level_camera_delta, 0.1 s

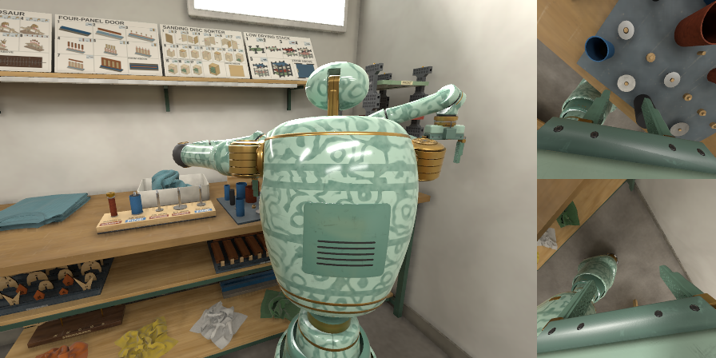R 611 178 915, 0 100 0, 100 0 -7, 110. L -37 334 1045, 0 100 0, 58 0 81, 56. Base. Camera 445, 0 26 97, 100 1 0

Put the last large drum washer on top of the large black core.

R500500500 L500510500 B500500500
